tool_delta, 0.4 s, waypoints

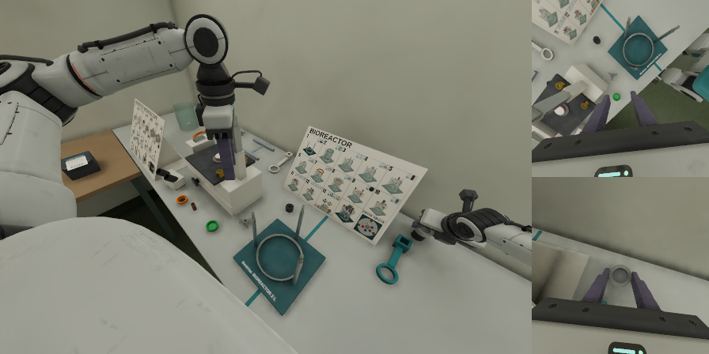R 557 548 337, 33 82 47, 81 1 -59, 50. L -91 286 352, 0 100 0, 11 0 -99, 48. Base. Head 36 42. Camera 1364, 0 67 74, 100 0 0

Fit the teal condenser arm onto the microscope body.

R508503481500499500491 L500500500500500500500 B500500500
